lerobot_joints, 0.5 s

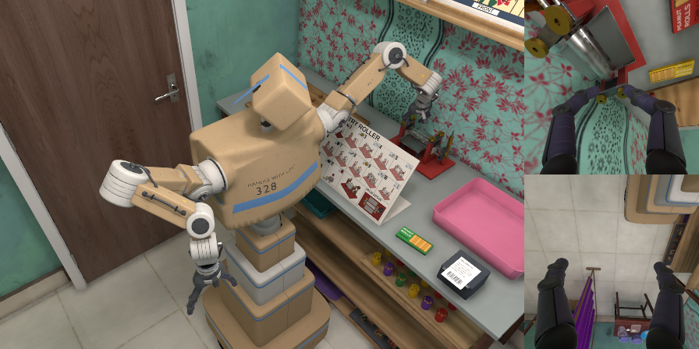R joints -13 134 16 134 -56 27 64, 274 -383 229, 0 0 -100, 0 100 0, 126, tips 0 -74 146, 0 74 147. L joints 4 128 -61 90 -47 20 139, 58 766 192, -25 29 -92, -53 -84 -11, 34, tips 0 25 146, 0 -26 147. Torso joints 504. Base. Camera 899 -648 1345, -59 42 -69, 60 80 -2
{"right_j1.pos": -12.5, "right_j2.pos": 133.7, "right_j3.pos": 15.8, "right_j4.pos": 133.7, "right_j5.pos": -56.4, "right_j6.pos": 27.4, "right_j7.pos": 63.8, "right_grip.pos": 100, "right_thumb_x.pos": 0.0, "right_thumb_y.pos": -74.4, "right_thumb_z.pos": 146.1, "right_index_x.pos": 0.0, "right_index_y.pos": 73.6, "right_index_z.pos": 146.7, "left_j1.pos": 3.7, "left_j2.pos": 128.2, "left_j3.pos": -61.0, "left_j4.pos": 89.6, "left_j5.pos": -47.0, "left_j6.pos": 20.1, "left_j7.pos": 139.2, "left_grip.pos": 27, "left_thumb_x.pos": 0.0, "left_thumb_y.pos": 25.3, "left_thumb_z.pos": 145.9, "left_index_x.pos": 0.0, "left_index_y.pos": -25.5, "left_index_z.pos": 146.6, "t1.pos": 503.7, "forward.pos": 0.0, "left.pos": 0.0, "turn_left.pos": 0.0}

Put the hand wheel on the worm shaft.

{"right_j1.pos": -13.0, "right_j2.pos": 133.9, "right_j3.pos": 16.0, "right_j4.pos": 133.3, "right_j5.pos": -56.3, "right_j6.pos": 27.4, "right_j7.pos": 63.8, "right_grip.pos": 100, "right_thumb_x.pos": 0.0, "right_thumb_y.pos": -74.4, "right_thumb_z.pos": 146.1, "right_index_x.pos": 0.0, "right_index_y.pos": 73.6, "right_index_z.pos": 146.8, "left_j1.pos": 3.2, "left_j2.pos": 128.1, "left_j3.pos": -60.5, "left_j4.pos": 89.3, "left_j5.pos": -47.2, "left_j6.pos": 20.2, "left_j7.pos": 139.3, "left_grip.pos": 27, "left_thumb_x.pos": 0.0, "left_thumb_y.pos": 25.4, "left_thumb_z.pos": 145.9, "left_index_x.pos": 0.0, "left_index_y.pos": -25.4, "left_index_z.pos": 146.7, "t1.pos": 503.7, "forward.pos": -121.4, "left.pos": -44.4, "turn_left.pos": 0.0}
